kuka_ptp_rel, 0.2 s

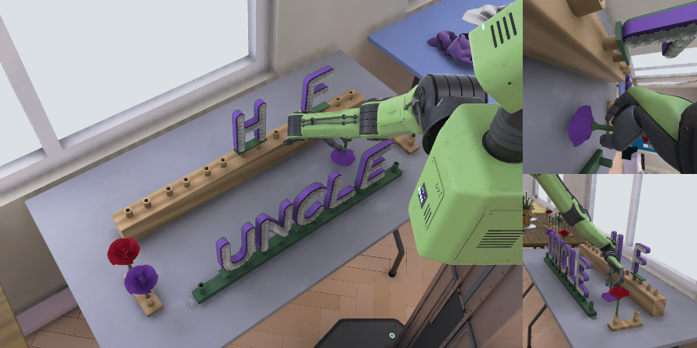R joints 3 38 42 -92 73, 135 -585 845, -69 22 -69, -31 -95 1, 27, tips 15 26 125, 21 68 125, 4 68 125, -13 69 122. Torso joints 883. Base. Camera 414 485 2055, -1 -62 -79, -100 1 1

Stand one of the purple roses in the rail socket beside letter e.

GRIP(17.8)
SET_thumb({thumb_x 0.0, thumb_y 6.0, thumb_z -0.1})
SET_index({index_x 0.0, index_y -3.7, index_z 0.1})
SET_middle({middle_x 0.0, middle_y -5.1, middle_z 0.0})
SET_ring({ring_x 0.0, ring_y -5.1, ring_z 0.0})
